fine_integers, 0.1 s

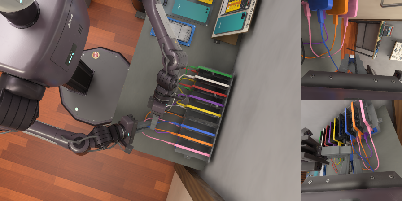R 401 -154 157, 66 44 -60, 2 -82 -58, 8. L 425 -145 161, 1 -82 -57, 1 -57 82, 16. Base. Camera 429 -171 1334, -4 10 -99, 95 31 0
40145,-15407,15745,-23795,2678,-9131,784,42491,-14452,16127,21808,88,33,1585,0,0,0

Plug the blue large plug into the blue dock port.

40203,-15446,15755,-23809,2708,-9135,0,42482,-14268,16165,21809,101,22,2785,-4,2,0
